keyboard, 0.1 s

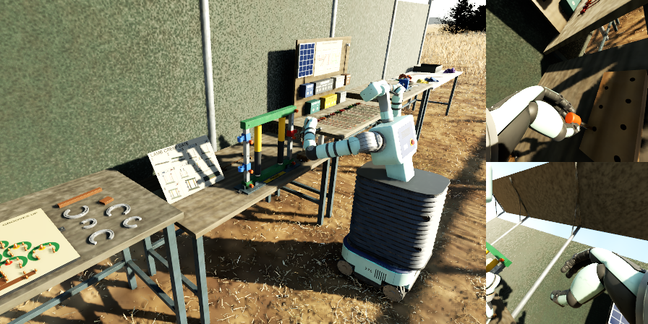R 884 417 2109, -88 46 -10, -47 -88 8, 33, tips 13 16 104, 20 62 105, 5 62 105. L 425 764 2030, 0 100 1, 29 1 -96, 13, tips 12 -26 104, 20 -51 105, 5 -51 105. Base. Camera 883, -1 41 91, 100 2 0

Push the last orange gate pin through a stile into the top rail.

L> r6 x13
